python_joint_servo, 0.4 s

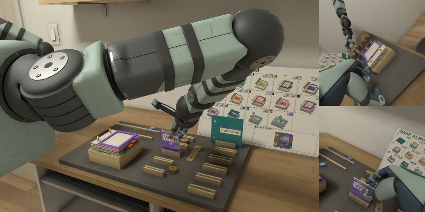R joints 120 57 28 119 2 17 -37, 501 -190 101, 7 50 -86, 100 -1 8, 13, tips 13 27 105, 18 52 106, 4 53 105, -10 52 103. L joints 124 39 35 105 14 -32 -105, 458 139 125, 0 -1 -100, 1 100 -1, 24, tips 13 -14 91, 14 -64 91, 5 -36 62, -8 -34 55. Torso joints 710. Base. Camera -209 -526 470, 83 45 -33, 47 -88 -3
right.servo_j([2.103, 0.994, 0.485, 2.074, 0.040, 0.305, -0.644])
right.gripper.move(0.013)
right.move_thumb(0.013, 0.027, 0.105)
right.move_index(0.018, 0.052, 0.106)
right.move_middle(0.004, 0.053, 0.105)
right.move_ring(-0.010, 0.052, 0.103)
left.servo_j([2.165, 0.675, 0.605, 1.840, 0.253, -0.553, -1.825])
left.gripper.move(0.024)
left.move_thumb(0.013, -0.014, 0.091)
left.move_index(0.014, -0.064, 0.091)
left.move_middle(0.005, -0.036, 0.062)
left.move_ring(-0.008, -0.034, 0.055)
torso.move(0.710)
base.move(0.000, 0.000, 0.000)

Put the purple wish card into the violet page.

right.servo_j([2.103, 0.994, 0.485, 2.074, 0.040, 0.304, -0.643])
right.gripper.move(0.005)
right.move_thumb(0.013, 0.031, 0.105)
right.move_index(0.018, 0.047, 0.106)
right.move_middle(0.004, 0.048, 0.105)
right.move_ring(-0.010, 0.047, 0.103)
left.move_middle(0.005, -0.037, 0.062)
left.move_ring(-0.008, -0.033, 0.055)
